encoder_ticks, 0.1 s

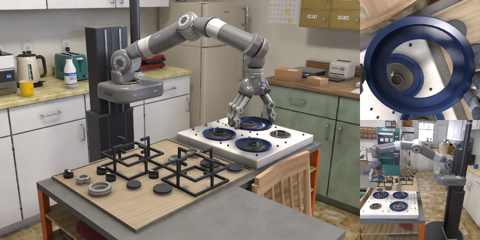R joints -24 59 -43 55 9 93 78, 776 63 192, 0 0 -100, -45 -90 0, 147, tips 0 -86 176, 30 79 179, 0 84 178, -30 77 179. Torso joints 810. Base. Camera 1625 -1164 645, -68 67 -30, 70 71 0
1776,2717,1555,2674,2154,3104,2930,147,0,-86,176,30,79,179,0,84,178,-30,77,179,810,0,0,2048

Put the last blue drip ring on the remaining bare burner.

1725,2715,1563,2693,2159,3081,2953,133,0,-63,182,30,69,181,0,64,183,-30,72,180,810,0,0,2048
